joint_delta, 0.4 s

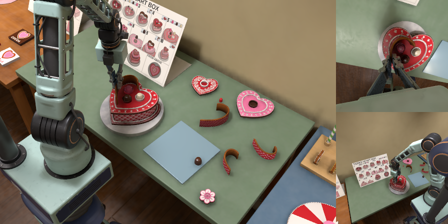R joints -23 17 3 124 -2 39 -1, 378 165 135, 0 -1 -100, 47 -88 1, 6. Torso joints 417. Base. Camera -253 -627 1074, 51 44 -74, 65 -76 -1

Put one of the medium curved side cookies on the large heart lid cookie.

R503500501506504489497501 B500500500
